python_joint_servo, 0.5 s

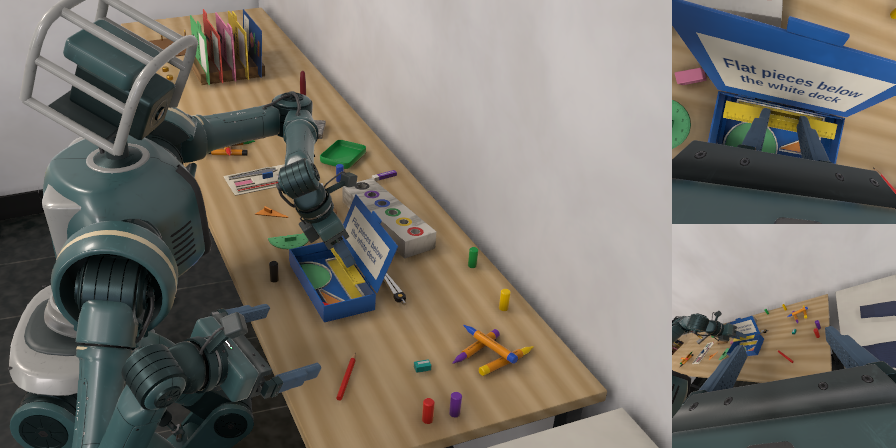R joints -8 43 68 133 -67 89 -3, 305 -352 263, 73 62 -29, 58 -78 -23, 110. L joints 85 37 -86 128 -117 101 107, 408 130 72, 40 14 -90, 33 -94 0, 39. Torso joints 252. Base. Camera 343 -1237 1020, 3 84 -54, 100 -4 0
right.servo_j([-0.143, 0.744, 1.187, 2.327, -1.177, 1.559, -0.054])
right.gripper.move(0.110)
left.servo_j([1.478, 0.651, -1.500, 2.239, -2.042, 1.767, 1.865])
left.gripper.move(0.039)
torso.move(0.252)
base.move(0.000, 0.000, 0.000)

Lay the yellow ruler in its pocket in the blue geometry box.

left.servo_j([1.395, 0.656, -1.565, 2.210, -2.159, 1.699, 1.869])
left.gripper.move(0.029)
